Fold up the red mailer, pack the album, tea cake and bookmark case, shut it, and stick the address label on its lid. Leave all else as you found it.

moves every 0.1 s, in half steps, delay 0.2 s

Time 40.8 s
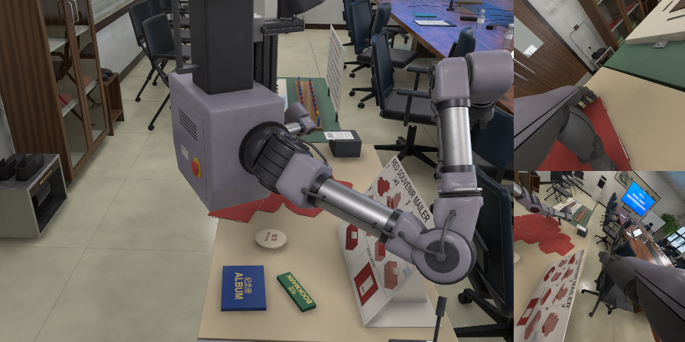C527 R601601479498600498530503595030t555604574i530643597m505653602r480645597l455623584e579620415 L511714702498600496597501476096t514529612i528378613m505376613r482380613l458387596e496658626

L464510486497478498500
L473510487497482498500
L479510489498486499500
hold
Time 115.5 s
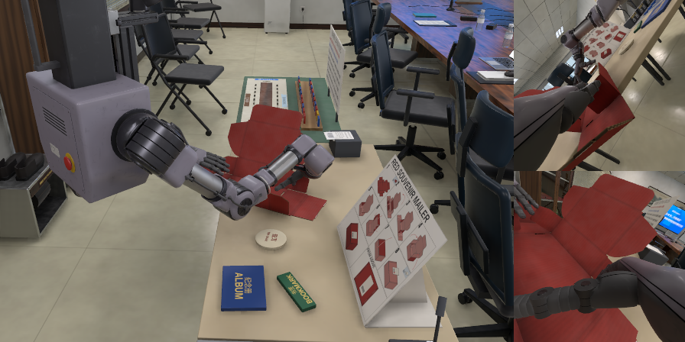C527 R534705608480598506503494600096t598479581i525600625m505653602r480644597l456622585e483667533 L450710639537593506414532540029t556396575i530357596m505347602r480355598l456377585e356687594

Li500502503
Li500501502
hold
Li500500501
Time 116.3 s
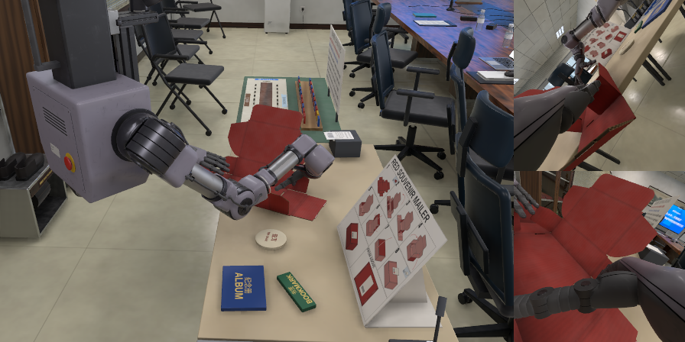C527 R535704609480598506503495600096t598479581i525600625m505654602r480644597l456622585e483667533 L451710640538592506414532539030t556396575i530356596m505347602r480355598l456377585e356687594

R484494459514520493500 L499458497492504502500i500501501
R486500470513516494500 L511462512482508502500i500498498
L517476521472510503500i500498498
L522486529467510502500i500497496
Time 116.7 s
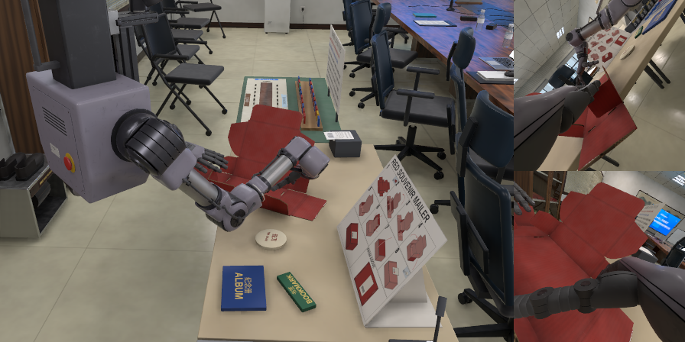C527 R533701603484598514511488599096t598479581i525600625m505654602r480644597l456622585e477674526 L449704637537593503414533540029t556396575i530358599m505347602r480355598l456377585e354686595

L525490528466510501500i500498497
L527496525463506502500
R498502496 L531502523463504502500i500501500
L538506522464500500500i500501501
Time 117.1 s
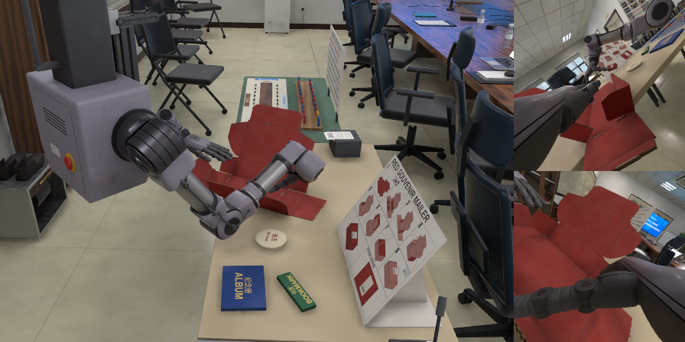C527 R532701602486597517514485598096t598479581i525600625m505654602r480644597l456622585e474677524 L454700641535592480417540538030t556396575i530356596m505347602r480355598l456377585e361681607

L542508520466498501500
L530506513476498501500
L512502503
hold
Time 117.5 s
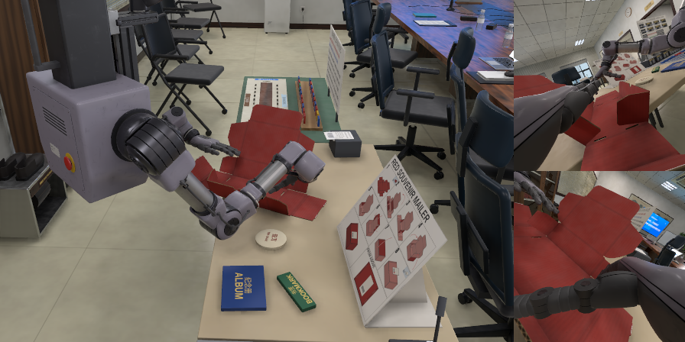C527 R532701602485597517514485598096t598479581i525600625m505654602r480644597l456622585e474677524 L461701645534583456416548527029t556396575i530357597m505347602r480355598l456377585e373678614

L498502499
L500502500
L498514492
L495530478
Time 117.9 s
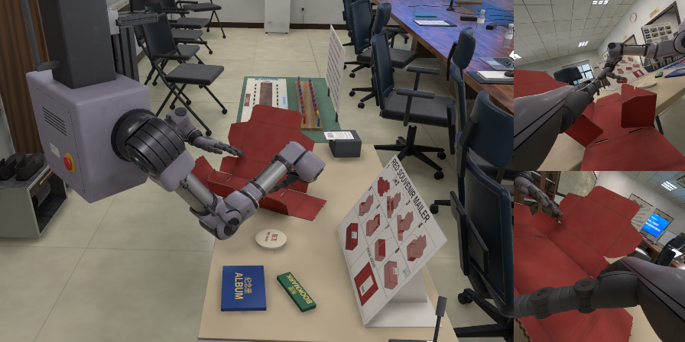C527 R531701602485597517514485598096t598479581i525600625m505654602r480644597l456622585e474677524 L462701645534581453416549525029t556396575i530357597m505347602r480355598l456377585e375677615

L491532470
L488518471
L489506473
L490506472l500501500
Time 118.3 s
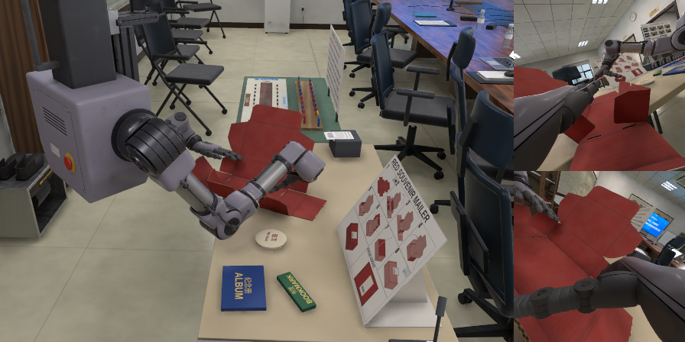C527 R532701601485597517514485598096t598479581i525600625m505654602r480644597l456622585e474677524 L462706642534581453416549525029t556396575i530357597m505347602r480355598l456377585e374679612

R500500500 L491508470
L492510468
L494512472l500501500
L495512475l500500499
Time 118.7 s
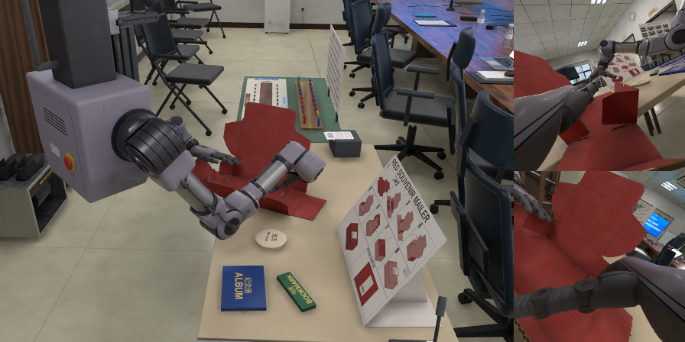C527 R532701602485597517514485598096t598479581i525600625m505654602r480644597l456622585e474677524 L460706636534582454417549525029t556396575i530357597m505347602r480355598l456378585e370682608

L497510483
Ll500499498
Ll500499497
Ll500499497
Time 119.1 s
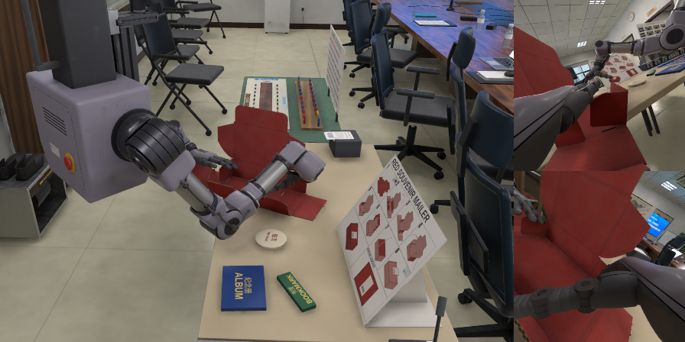C527 R532701602485597517514485598096t598479581i525600625m505654602r480644597l456622585e474677524 L458708631535582454417549525029t556396575i530357597m505347602r480355598l456379587e367684604

Ll500498496
R491508492503502495500 Ll499498495
R479516484508504488500 Ll499497494
R479524484509504489500 Ll499497494
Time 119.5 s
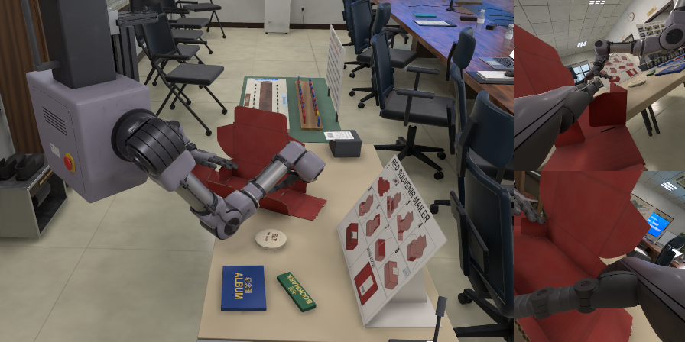C527 R532701602485597517514485598096t597479581i525600625m505654602r480644597l456622585e474677524 L458708631534582454417549525029t556396575i530357597m505347602r480355598l456379587e367684604

R490526493507502493500 Ll499497493
R500518500505500496500
R502508501m500498502 Ll500498495
R500504500 Ll501503504
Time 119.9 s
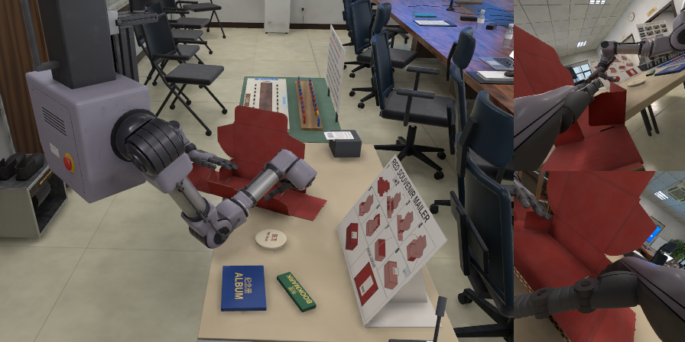C527 R529705599492597523515479597096t597479581i525600625m505655600r480644597l456622585e468681520 L458708631534582453417549525029t556396575i530357597m505347602r480355598l455375582e367684604

Rt498497499m500497503 Ll501503506
Rm500495506 Ll501505508
R500504500497500501500t498497501m500492508 Ll500502503
R500504500496500502500t498500503m500491509
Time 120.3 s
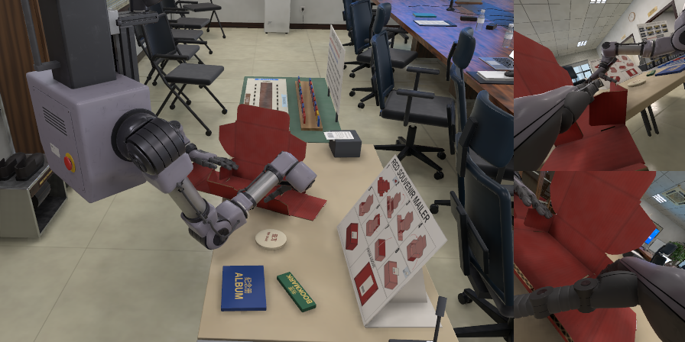C527 R529706600493597524515477596096t598478580i525600625m505655599r480644597l456622585e467681519 L458709631534582453416549525029t556396575i530357597m505347602r480355598l455376582e368684604

R500506500t498501504m500490510
Ll500500501
Ll500501501
Ll500501501
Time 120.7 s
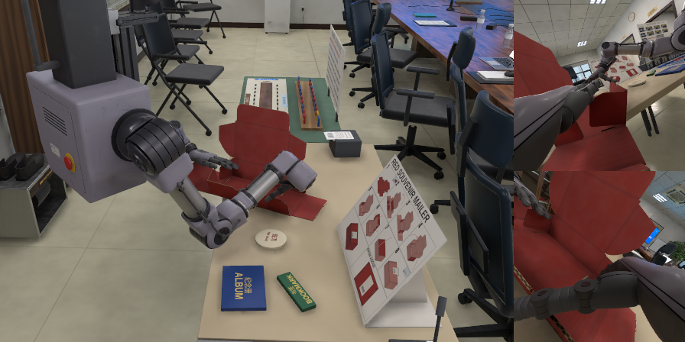C527 R529706600492597524515478596096t596477581i525600625m505654601r480644597l456622585e468681519 L459708631534582453416549525029t556396575i530357597m505347602r480355598l456378585e368683604

Rt501503501m500501500 Ll500500499
Rt502511505m500500501 Ll500499500
Ll500500501
Rt500509506m500496505
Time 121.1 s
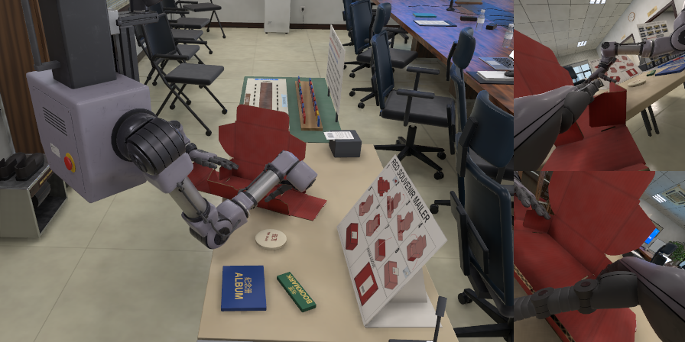C527 R529706600492597524515477596096t597478581i525600625m505654601r480644597l456622585e468681519 L459708631534582453416549525029t556396575i530357597m505347602r480355598l456378585e368684604

Rt498505507m500495505 Ll500501500
Rt496504508m500496504 Ll500501501
Rt495502508
hold
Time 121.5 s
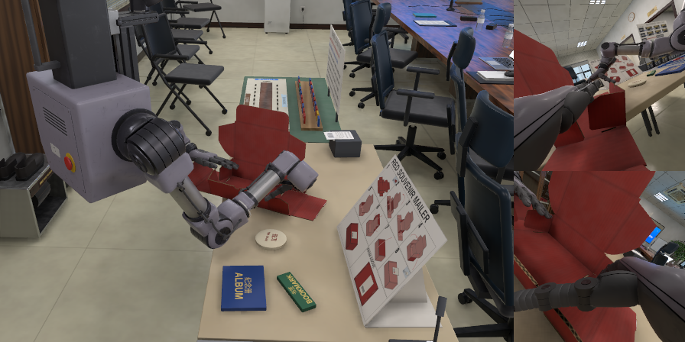C527 R529706600492597523514478597096t599485584i525600625m505655600r480644597l456622585e468681519 L459708631534582453417549525029t556396575i530357597m505347602r480355598l456377585e368683604

hold
hold
R501510506496502499500 Ll500499499
R506510513493500500500 Ll500499498
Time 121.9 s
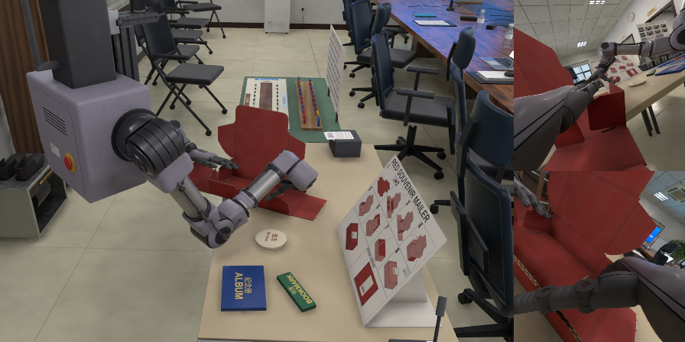C527 R529706600491597523514479597096t597484586i525600625m505655600r480644597l456622585e468681520 L459708631534582454417549525029t556396575i530357597m505347602r480355598l456379586e367684604

R506512516492500502500
R505512515493502500500 Ll500500499
R503510509496502499500t501505502m500500501 Ll500500498
Ll500499497
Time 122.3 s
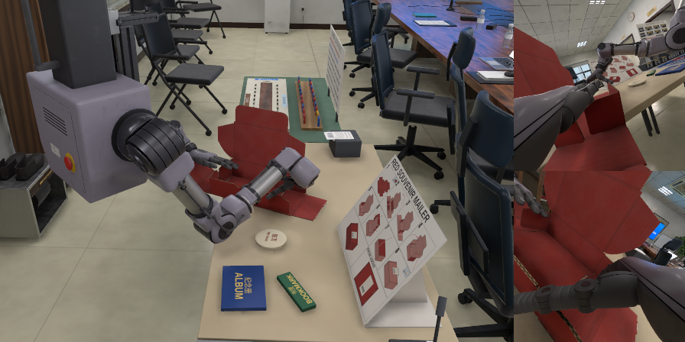C527 R530706602489598519515483597096t597484585i525600625m505653602r480644597l456622585e470679523 L459708631534582454417549525029t556396575i530357597m505347602r480355598l456378586e367684604

Rt501505501 Ll500498496
Rm500497503 Ll499498495
Rt498502504m500500499 Ll499497494
Rt496502506m500502497 Ll499497494
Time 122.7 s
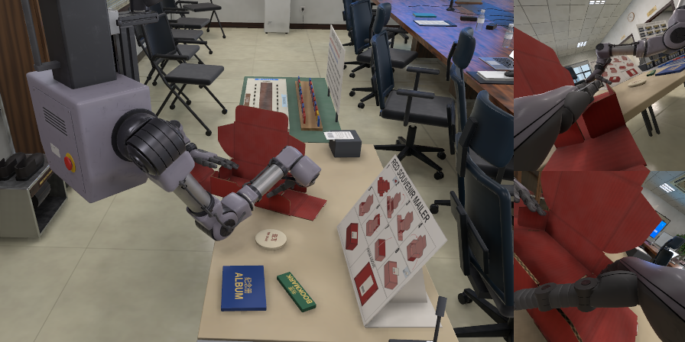C527 R531706603489598518515484598096t599486584i525600625m505656600r480644597l456622585e471678524 L459708631534582454417549525029t556396575i530357597m505347602r480355598l456378586e367684604

Rt498503504m500499501 L497498501l499497493
Rt497502505 L488478504499498502500l499497494
Rt496502506 L475456512502498501500l499497494
Rt495501507m500497503 L469458518508500503500l500499498
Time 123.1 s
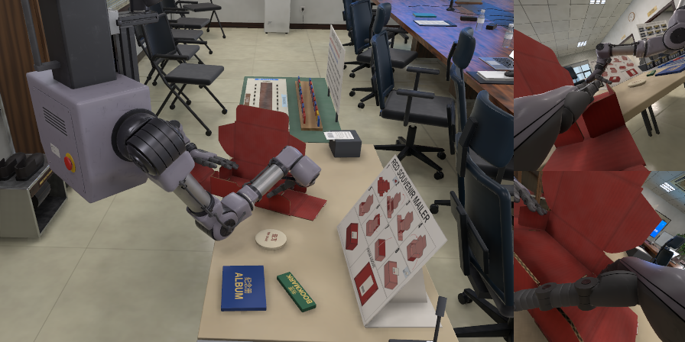C527 R531706603489598517515485598096t599485584i525600625m505655600r480644597l456622585e471678524 L458708631534582453416549525029t556396575i530357597m505347602r480355598l455375582e367684604

Rt494501508m500497504 L480480513l500501501
Rt494502508m500496505
L499500497l500500499
Rt496502505 Ll500499499
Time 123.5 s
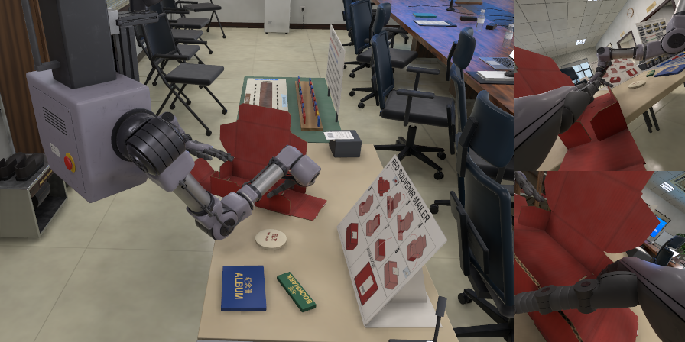C527 R531706603489598517515485598096t597485587i525600625m505653602r480644597l456622585e471678524 L454701634533584457416547526029t556396575i530357597m505347602r480355598l455377584e361682607

Rt498503503m500499502
R498500499500500500500
Ll500499499
Rt502504500m500501498
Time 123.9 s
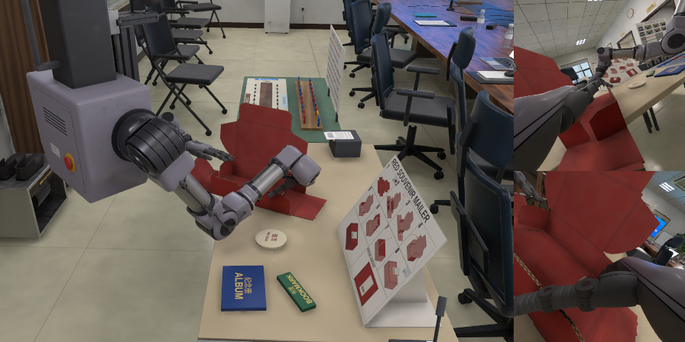C527 R531706603488598517515485598096t596484586i525600625m505653602r480644597l456622585e471677524 L454701634533584456416547526029t556396575i530357597m505347602r480355598l455377584e361682607

Rt504505498m500505493
Rt505505496
Rt504505497m500501498
R499502502t502503499m500497504
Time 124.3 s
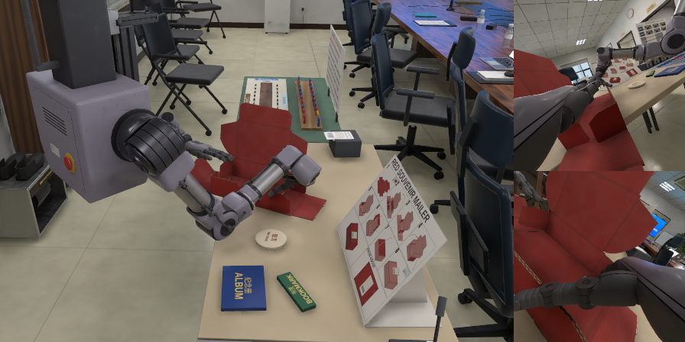C527 R531706603488598517515485598096t598488585i525600625m505656598r480644597l456622585e472677524 L454701634533584456416547526029t556396575i530357597m505347602r480355598l455376584e361682607

Rt498501503m500493509
Rt496499505m500489512 L486492507506500502500
Rm500487514 L465480520517500504500
Rm500487513 L448470533527502506500
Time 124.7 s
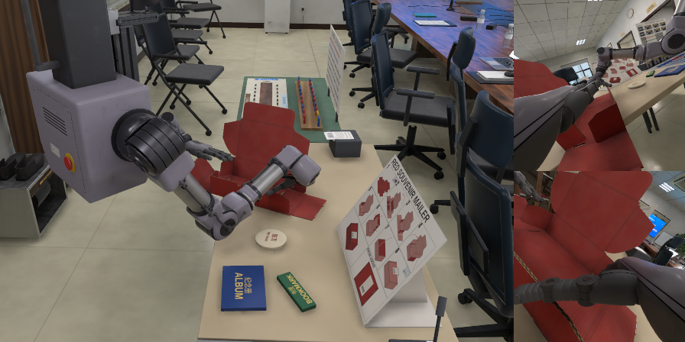C527 R531706603489598518515484598096t600490584i525600625m505656599r480644597l456622585e471678524 L454701634533584457416547526029t556396575i530357597m505347602r480355598l455376584e361682607

Rm500489511 L437466538533504508500
Rm500491508 L433464540535504509500
L433464540537504510500
L454476527526502508500
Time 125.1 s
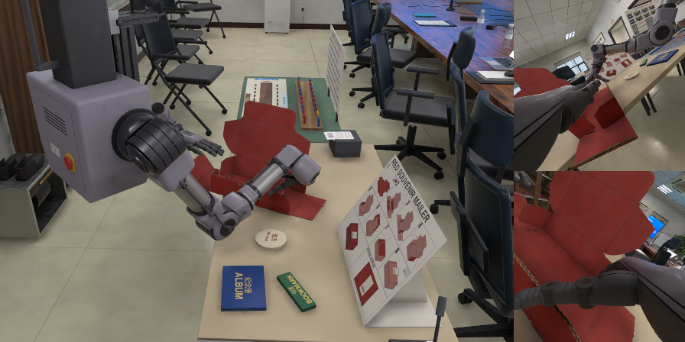C527 R531705604489598519516483597096t598488586i525600625m505651605r480644597l456622585e471678524 L443695642529592474414537536029t556396575i530357597m505347602r480355598l455376584e351677613

L478488512
hold
Rm500507492
Rm500510490
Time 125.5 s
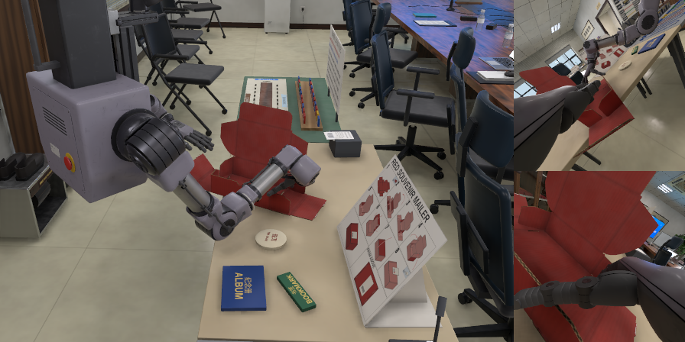C527 R531705603489598519516483597096t598488586i525600625m505647608r480644597l456622585e471678524 L435691647525596488414528542029t556396575i530357597m505347602r480355598l455376584e340669619

Rm500510489
Rm500504495
Rm500498502
Rm500501499 Li500500501
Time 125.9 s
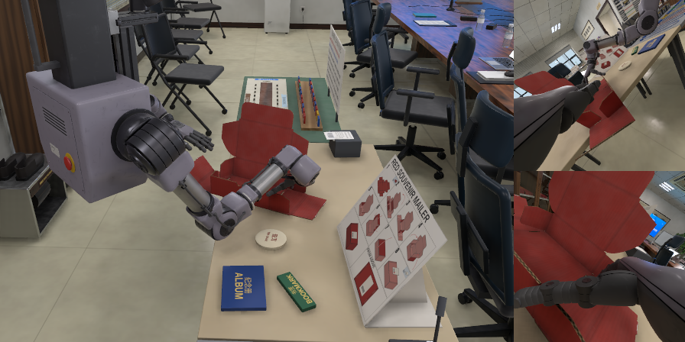C527 R531706603488598517516485598096t598489585i525600625m505658597r480644597l456622585e471678524 L435691647525596488414528542029t556396575i530357597m505347602r480355598l455376584e340669619

Rm500504494 Lt512510505i499506507m500503503
Rm500505493 Lt523535522i498516515m500514512r501507507l500501502
Rm500503496 Lt511565540i497530523m500529519r501513512l502507508
Rm500498503 Lt475586544i497529519m500539518r503528520l503512513
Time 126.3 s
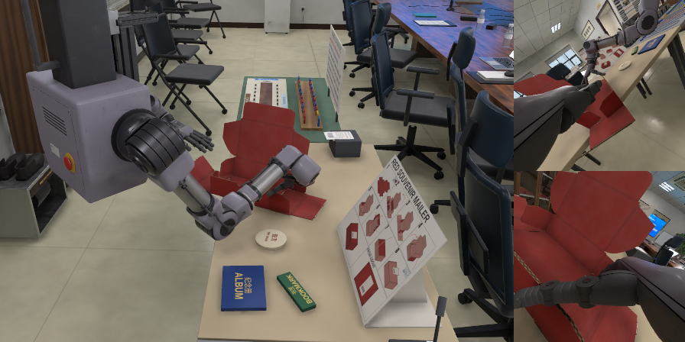C527 R531706603488598517516485598096t598489585i525600625m505659596r480644597l456622585e471677524 L435691647525596488414528542032t562401577i530360601m505349604r480356598l455376584e340669619

Rm500495506 Lt445581528i498519511m500529511r503528516l503514513
Rm500496505 Lt452551510i499510505m500517504r502517509l503514511
Rm500496505 Lt473527498r501511504
Lt487510497m500503500
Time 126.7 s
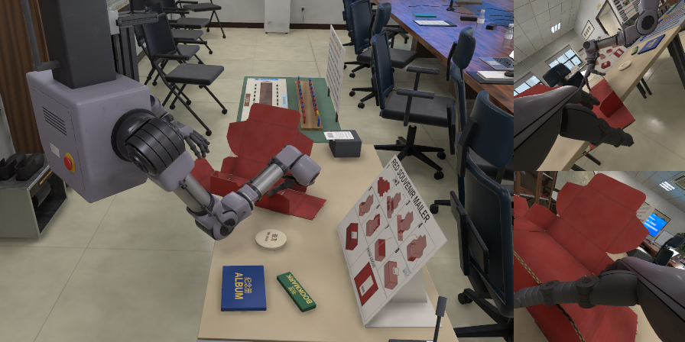C527 R531706603488598517516485598096t598489585i525600625m505656598r480644597l456622585e471677524 L435691647525596488414528542091t536496626i526391623m505389625r483386619l459390598e340669619

R500500500502500497500 Lt492504499l500502501
R502496501511500495500 Ll500501501
R502494501514500493500 Lr500501500
hold
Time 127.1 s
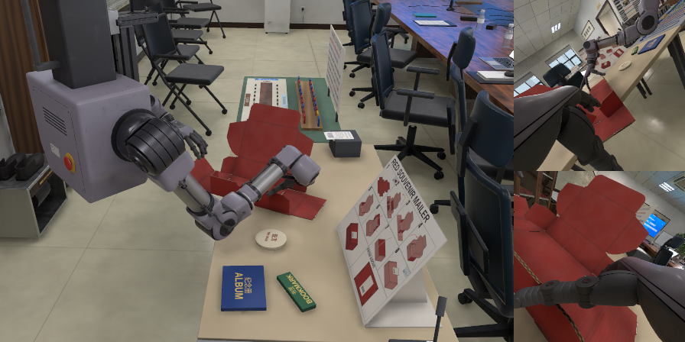C527 R531705603489598518515484597096t598489585i525600625m505653602r480644597l456622585e471678524 L435691647525596488414528542096t516512623i526394624m505393625r484393622l460397603e340669619

hold
hold
R500500500500500500500
hold
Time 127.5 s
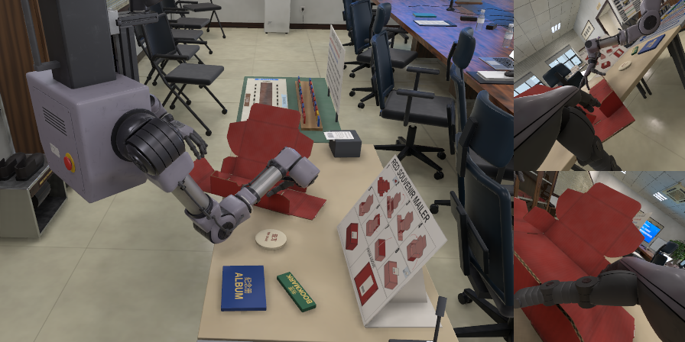C527 R531704604491597523515478596096t598489585i525600625m505653602r480644597l456622585e470679523 L435691647525596488414528542096t515512623i526394624m505393625r484394622l460398603e340669619

hold
hold
hold
hold
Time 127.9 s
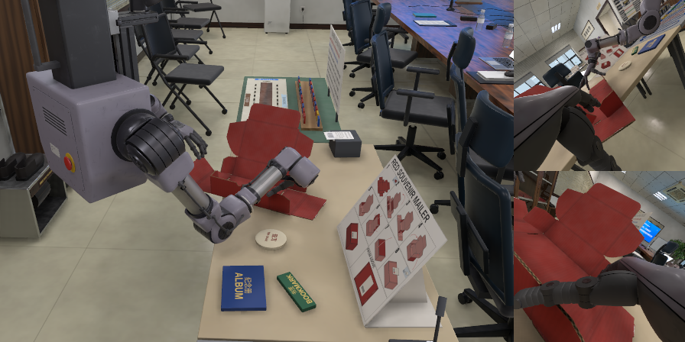C527 R531704603491597523515478596096t598489586i525600625m505653602r480644597l456622585e470679523 L435691647525596488414528542096t515512623i526394624m505393625r484394622l460398603e340669619

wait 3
R502500501502500497500
R503498502505500496500
R503494502513500494500
R502492501518500490500
R500494500
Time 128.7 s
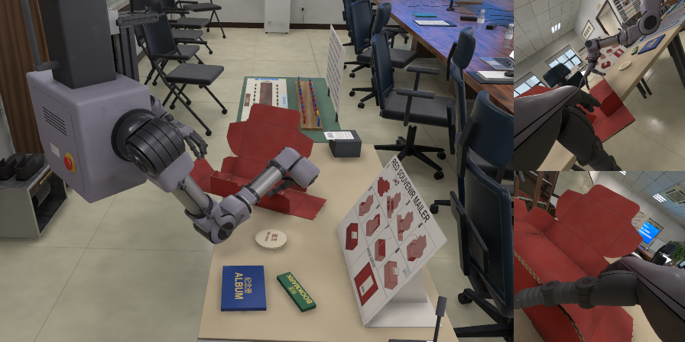C527 R531704604492597524515477596096t598489586i525600625m505653602r480644597l456622585e470679522 L435691647525596488414528542096t515512623i526394624m505393625r484394622l460398603e340669619

R500498500505500496500
hold
hold
hold
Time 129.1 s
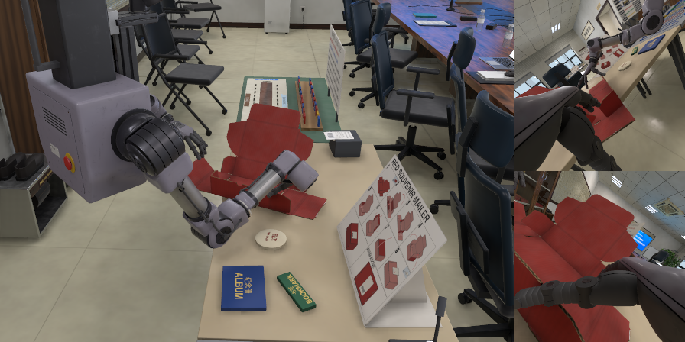C527 R532702604496595532513469594096t598489586i525600625m505653602r480644597l456622585e469681520 L435691647525596488414528542096t515512623i526394624m505393625r484394622l460398603e340669619

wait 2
Rt499498500m500499501
Rt498490496m500489511
Rt496485492m500488511
Rt497487494m500490509
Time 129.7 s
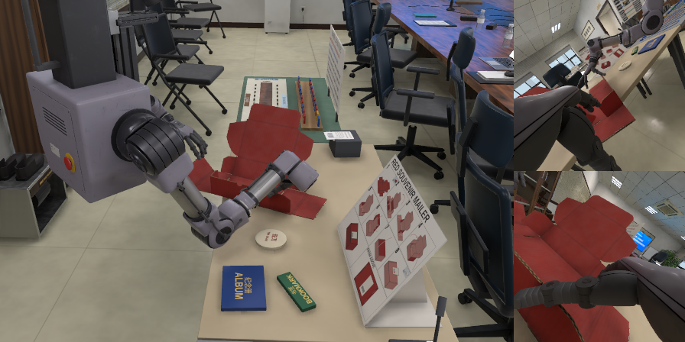C527 R532702604496595532513469594096t598488586i525600625m505653602r480644597l456622585e469681519 L435691647525596488414528542096t515512623i526394624m505393625r484394622l460398603e340669619

Rt498493497m500494504
Rm500494503
Rt500501501
Rt500503502m500495502
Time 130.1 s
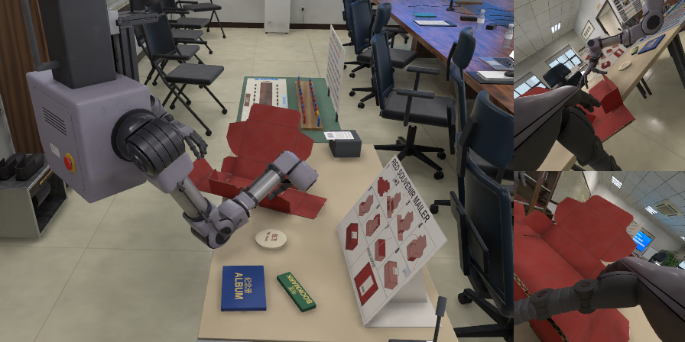C527 R532703604496595532513468594096t595474579i525600625m505640614r480644597l456622585e469681519 L435691647525596488414528542096t515512623i526394624m505393625r484394622l460398603e340669619

Rt500505504
Rt499508506
Rt499509507
Rt500508506
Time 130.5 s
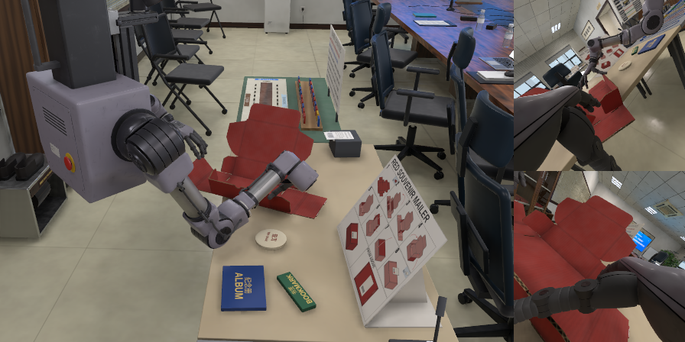C527 R532703604496595532513468594096t595477581i525600625m505633617r480644597l456622585e469681519 L435691647525596488414528542096t515512623i526394624m505393625r484394622l460398603e340669619

Rt500503503
Rt500498501
Rt499493498
Rt499492496
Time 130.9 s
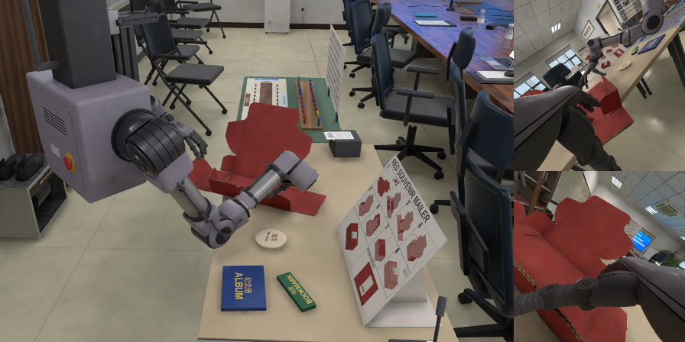C527 R532702604496595532513468594096t595484586i525600625m505633617r480644597l456622585e469681519 L435691647525596488414528542096t515512623i526394624m505393625r484394622l460398603e340669619

Rt499494496
Rt500498499 Lt501500500i500499500
Rt500501501 Lt523491502i501491496m500495499r500499500
Lt550458495i502480489m500485497r499490497l499497498
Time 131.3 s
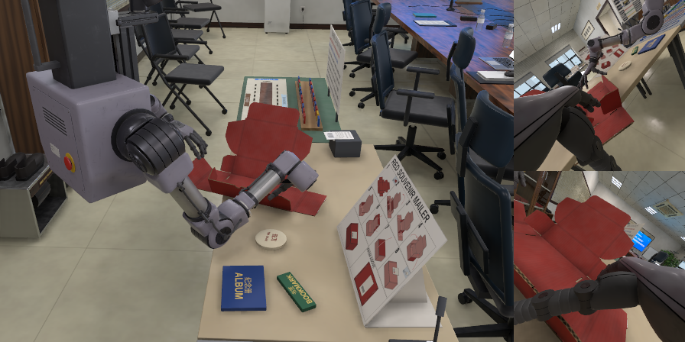C527 R532703604496595532513468594096t594476583i525600625m505633617r480644597l456622585e469681519 L435691647525596488414528542096t515512623i526394624m505393625r484394622l460398603e340669619

Lt557428477i503472481m500471491r498480491l498491494
Lt530411458i503471476m500463481r497475486l497485488
Lt494425457m500475485r497474482l497485486
Lt480456474i501490489m500488491r498485488l498491491
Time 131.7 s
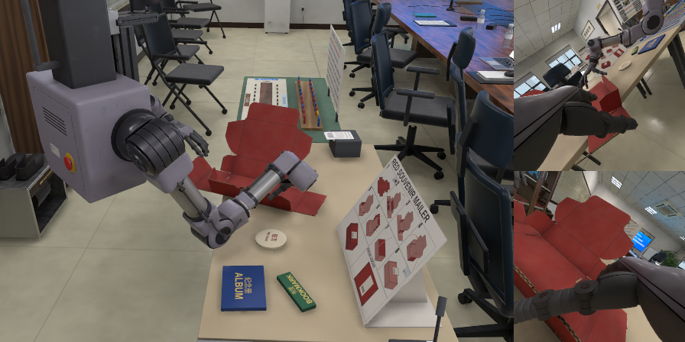C527 R532703604496595532513468594096t594478584i525600625m505633617r480644597l456622585e469681519 L435691647525596488414528542072t575459611i528372612m505370620r482379616l459391599e340669619

Lt484483491m500493493r499491491
Lt494495497r500496495l499497496
Rt500499499m500511493 Lt494496498
Rm500514490 Lt494496499
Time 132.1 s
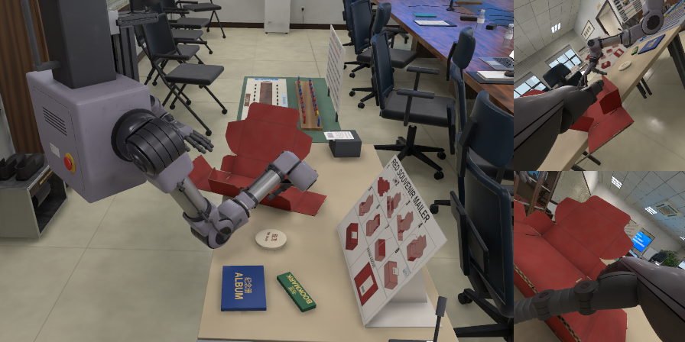C527 R532703604496595532513468594096t594478584i525600625m505633617r480644597l456622585e469681519 L435691647525596488414528542030t561400576i530361602m505349604r480358600l456381590e340669619

Rm500513490 Lt496498500l499497497
Rm500509492 Lt498499500
Rm500506495
Rm500504496 Ll500498497
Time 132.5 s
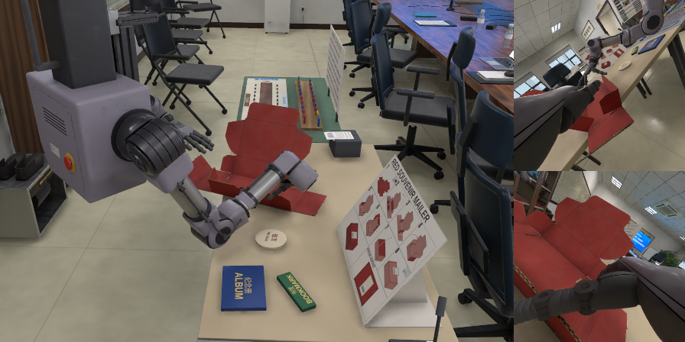C527 R532703604496595532513468594096t594477583i525600625m505648607r480644597l456622585e469681519 L435691647525596488414528542027t556396574i530361602m505347602r480356598l456380589e340669619

Rm500502498
Ll499497497
Ll499497497
Ll499497497
hold
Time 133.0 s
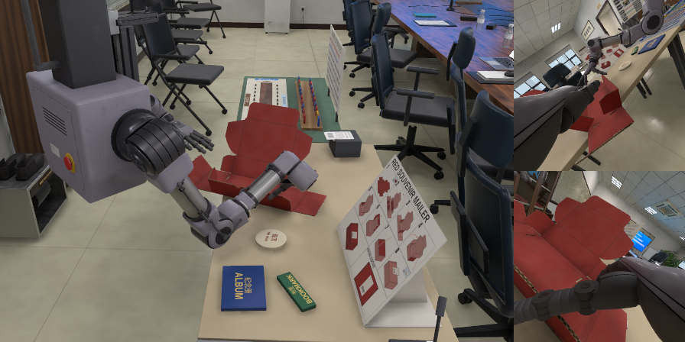C527 R532703604496595532513468594096t594477583i525600625m505653602r480644597l456622585e469681519 L435691647525596488414528542027t556396574i530361602m505347602r480356598l456379587e340669619

hold
L531514496492498495500l500501501
L561526495485494490500
L579532489482494488500
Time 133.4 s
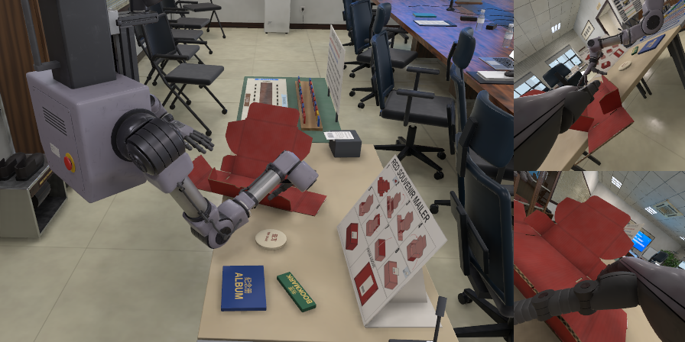C527 R532703604496595532513468594096t594477583i525600625m505653602r480644597l456622585e469681519 L435691647525596488414528542027t556396574i530361602m505347602r480356598l455377584e340669619

L578532491481494490500
L568530499475494491500
L557524508471494493500
L547520516469496496500
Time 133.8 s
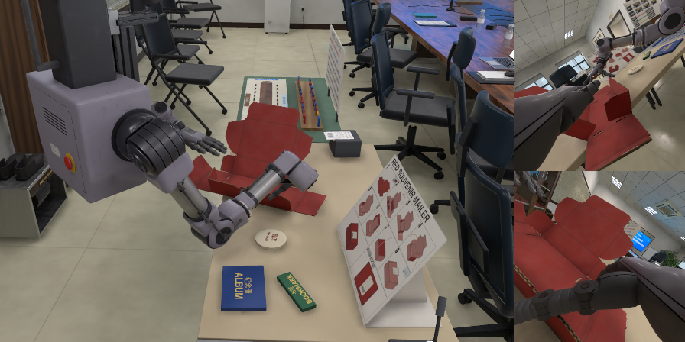C527 R532703604497595532513468594096t594477583i525600625m505653602r480644597l456622585e469681519 L449697645533592477415539534027t556396574i530361602m505347602r480356598l456378585e357678613

L540522516468496498500
L521528502479498498500
L501534484
L489526473
